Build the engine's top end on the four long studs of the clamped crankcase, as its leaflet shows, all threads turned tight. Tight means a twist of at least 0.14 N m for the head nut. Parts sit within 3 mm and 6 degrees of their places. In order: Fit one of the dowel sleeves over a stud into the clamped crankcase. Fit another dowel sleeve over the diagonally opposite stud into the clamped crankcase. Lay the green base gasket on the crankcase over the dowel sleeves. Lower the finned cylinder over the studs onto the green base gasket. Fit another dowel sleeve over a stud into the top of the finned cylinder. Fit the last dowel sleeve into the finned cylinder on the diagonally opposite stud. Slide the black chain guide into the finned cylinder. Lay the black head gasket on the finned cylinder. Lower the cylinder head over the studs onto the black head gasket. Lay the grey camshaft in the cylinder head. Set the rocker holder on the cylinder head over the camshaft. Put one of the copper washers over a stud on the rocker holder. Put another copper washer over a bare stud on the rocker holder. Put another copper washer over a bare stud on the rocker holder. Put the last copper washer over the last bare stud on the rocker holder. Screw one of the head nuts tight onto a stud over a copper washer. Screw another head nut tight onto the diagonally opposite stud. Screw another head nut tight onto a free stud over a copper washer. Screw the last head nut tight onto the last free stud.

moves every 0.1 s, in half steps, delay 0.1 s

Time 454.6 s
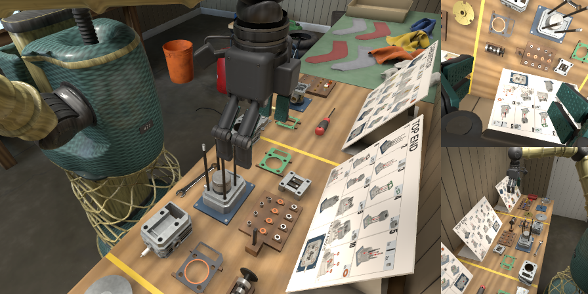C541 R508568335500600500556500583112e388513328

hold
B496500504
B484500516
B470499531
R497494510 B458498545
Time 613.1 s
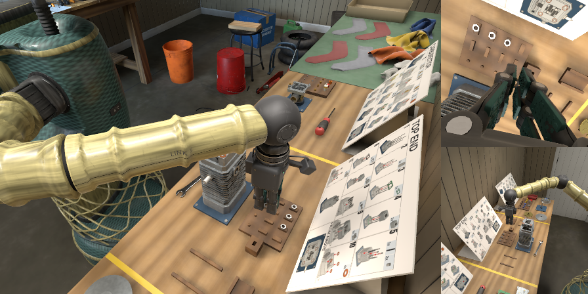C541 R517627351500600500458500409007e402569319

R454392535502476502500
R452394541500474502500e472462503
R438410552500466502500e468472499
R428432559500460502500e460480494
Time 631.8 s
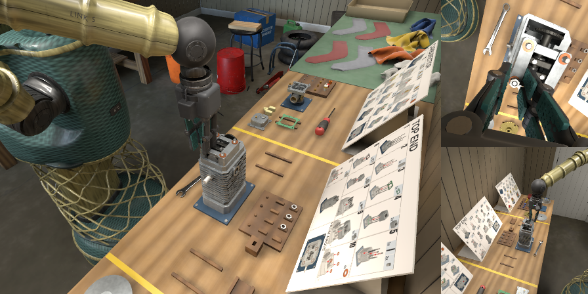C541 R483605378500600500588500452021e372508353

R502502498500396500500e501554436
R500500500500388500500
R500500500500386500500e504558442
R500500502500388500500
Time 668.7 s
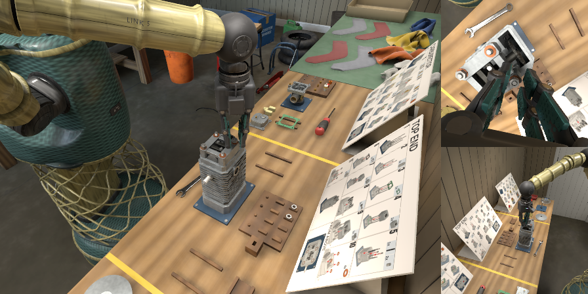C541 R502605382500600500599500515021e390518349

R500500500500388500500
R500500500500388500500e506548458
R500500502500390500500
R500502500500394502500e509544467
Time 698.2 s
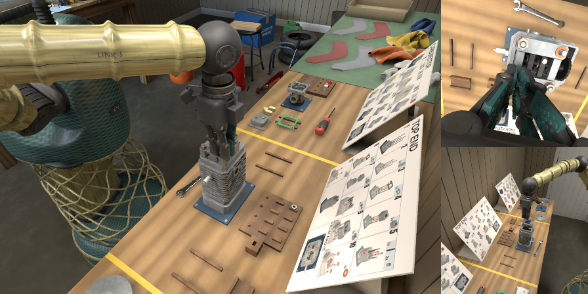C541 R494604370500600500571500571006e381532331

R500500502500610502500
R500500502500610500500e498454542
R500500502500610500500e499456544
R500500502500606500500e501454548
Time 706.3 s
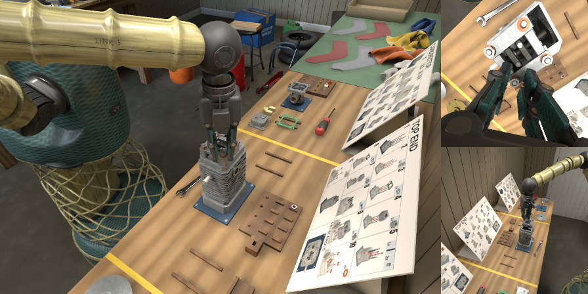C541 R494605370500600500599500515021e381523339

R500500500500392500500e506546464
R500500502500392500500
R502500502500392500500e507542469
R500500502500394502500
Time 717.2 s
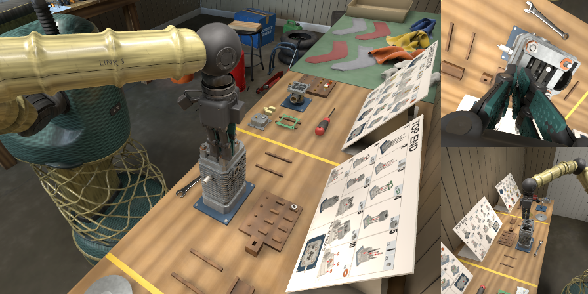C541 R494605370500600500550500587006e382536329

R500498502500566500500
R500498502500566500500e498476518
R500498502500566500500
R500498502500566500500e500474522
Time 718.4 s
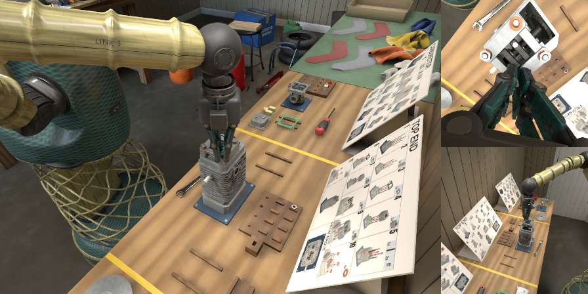C541 R494605370500600500600500493006e381522339

hold
R500500502500500500515
Re501506494
hold
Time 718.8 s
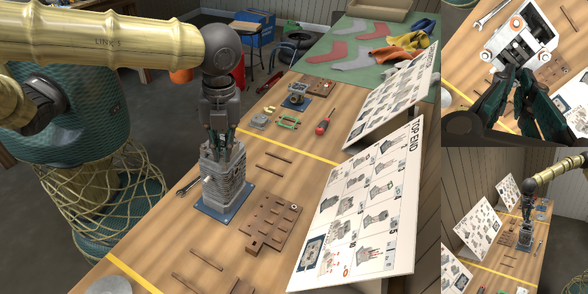C541 R494605370500600500600500493019e381522339

hold
R500498500
hold
hold
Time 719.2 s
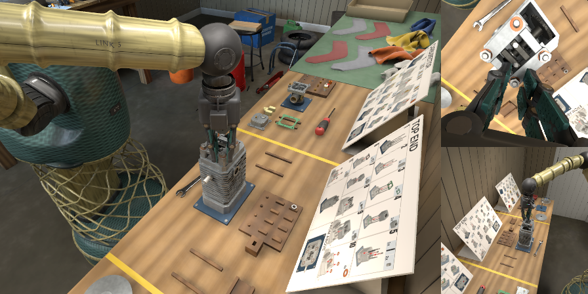C541 R494605370500600500600500493021e381523338

hold
R500482502
R504464500500494500505
R526460501500466500500e518508500
R550472499500434500507e545526495
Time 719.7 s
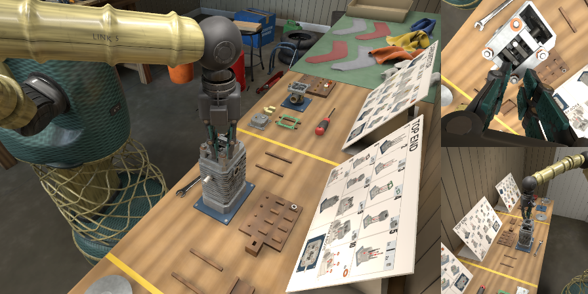C541 R495601370500600500600500495024e380522339

R569498495500416500500e563538492
R573520495500408500500e571546491
R571552495498408500500e574556487
R571580497498410500500e574566485
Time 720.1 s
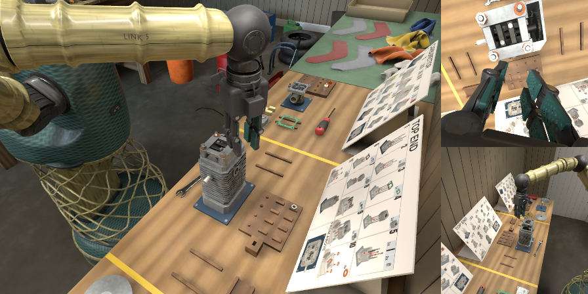C541 R508600369499600501586500551031e392530338

R569598495500414500500e572570487
R567602495500414498500e569570491
R565602497500414498500e567572495
R564600499500416498500e566574499
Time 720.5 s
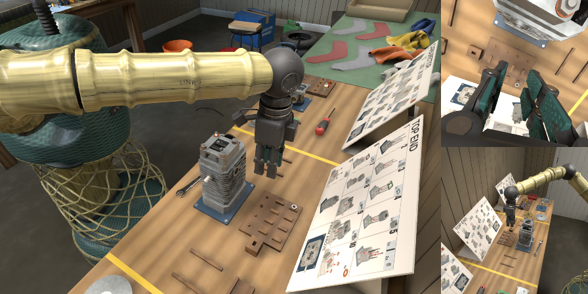C541 R523619368499600501536500593031e409545336

R565598497500420498500e562572502
R559590496500426498500e556566506
R542568498498442498500e542550506
R528546499498460498500
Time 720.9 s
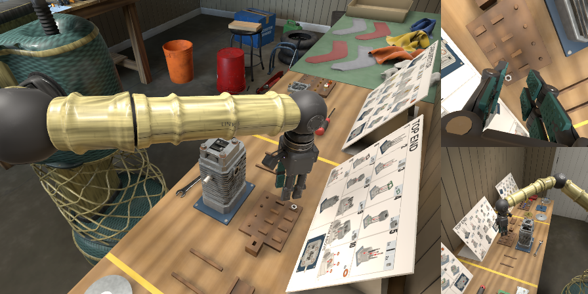C541 R536640367498600501476499597031e423560337

R518526502500476498500
R510514501500488498500
R504508500498494498500
hold
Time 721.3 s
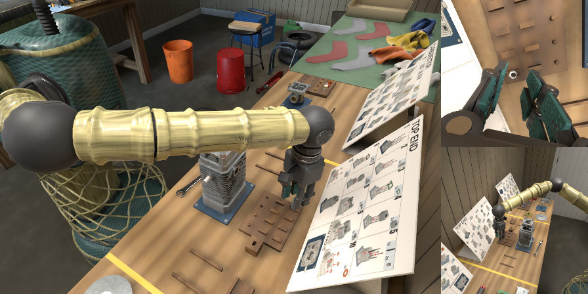C541 R541647367499600501456499590031e427565338

R500498502500500500500
hold
R500502500500500500492
R500516500
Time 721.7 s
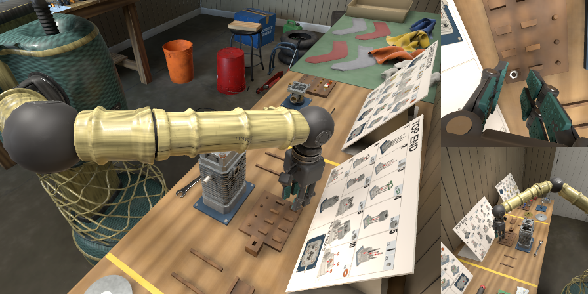C541 R541647368499600500455500589031e427565338

R500532500500500500492
R500536500
R500528500e503518494
R500514500
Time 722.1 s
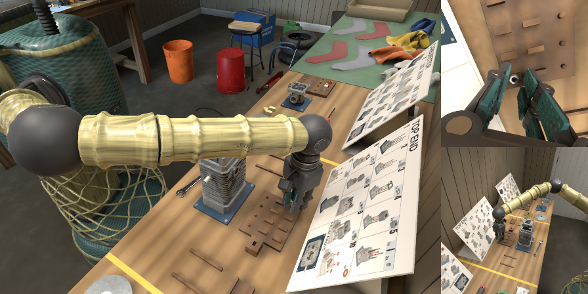C541 R541653367499600500455500589022e428567338

hold
R500500502
R500500502500500500486
hold
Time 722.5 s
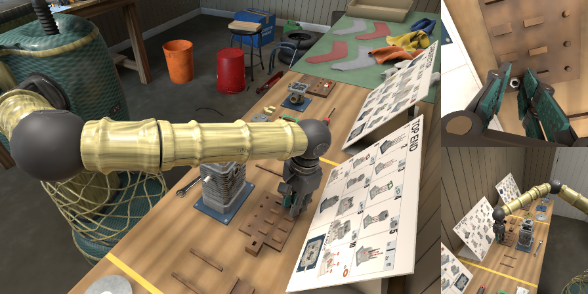C541 R541655367499600500455500589022e428569337

hold
hold
hold
R498498502500500500497
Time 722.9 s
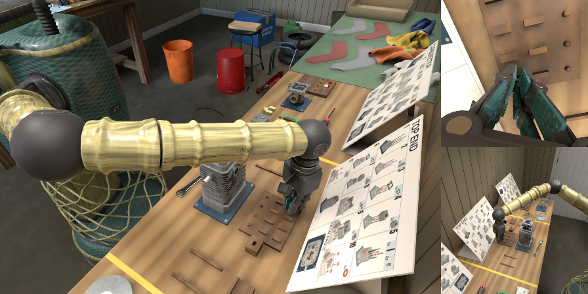C541 R541655367499600500455499589008e428569337

hold
R500498500
hold
R500498502
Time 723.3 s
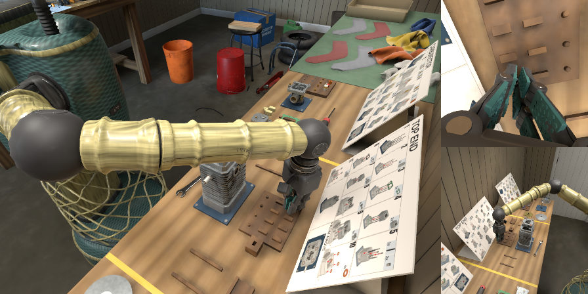C541 R541655367499600500455499589006e428569337

R500482502
R498460502500496500500
R485434509500474500500
R468416515500450500500e467470487
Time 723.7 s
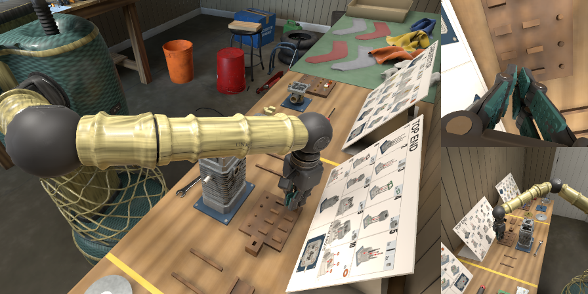C541 R541649367499600500452499588006e427567337

R456402518500430500500e458472480
R452398521500418500500e454470479
R449396525500412500500e455470483
R447394525500410502500e457472486
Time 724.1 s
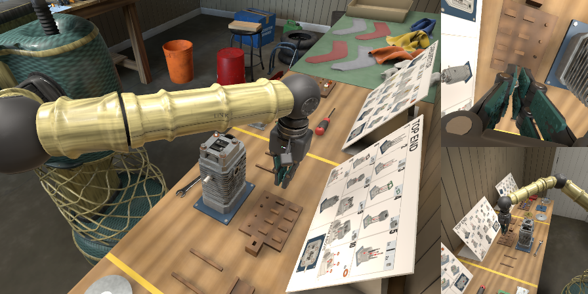C541 R531628371500600500413500550006e419560333

R447396523500412502500e461474488
R447402523500410502500e465478488
R445418527500406502500e467488487
R443438526500404502500e470496483
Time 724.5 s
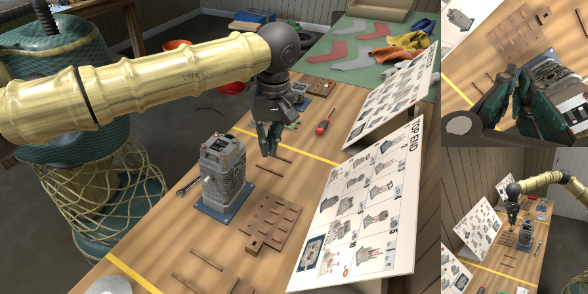C541 R519606376500600500401500483006e409554330

R443460526500402502500e470506479
R443474526500402502500e472510479
R443486526502400502500e474518477
R443494526502402502500e476520477
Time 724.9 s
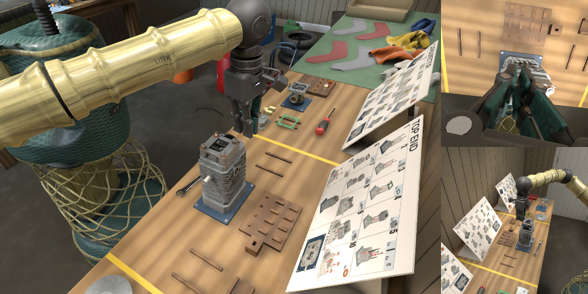C541 R507597382501600500439500421006e402555326

R443500526500402502500e478522478
R443502524500404502500e480524478
R452506521500418502500e484522482
R464512516502438502500e487520487
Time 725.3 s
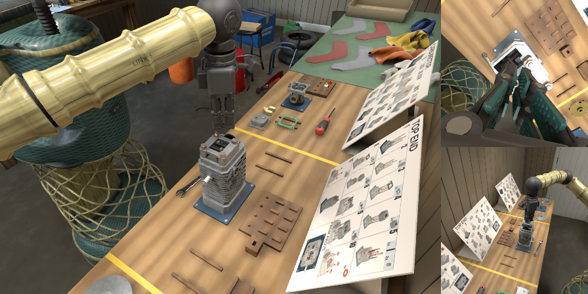C541 R494597387500600500507500400006e397559321

R481518510502464502500e495516491
R493520505e501512494
R500516502
R500510500
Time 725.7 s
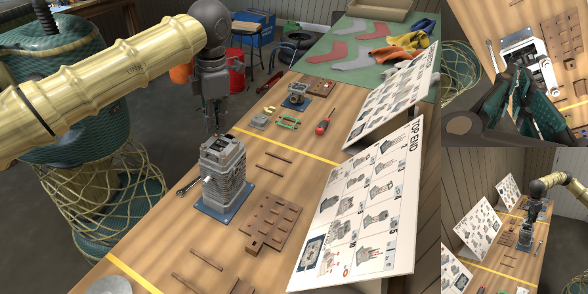C541 R491601389500600500529500404006e395563318

hold
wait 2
R500502502
R500506502
R500510502
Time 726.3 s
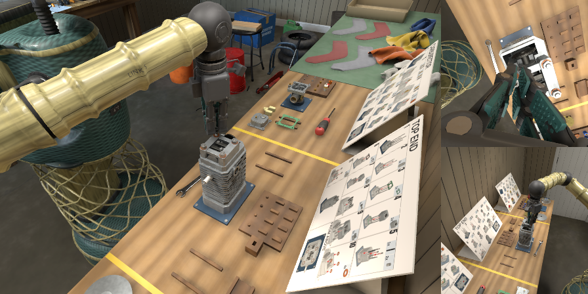C541 R491602389500600500529500404006e395563318

R500510502
R500508502
hold
R500500502
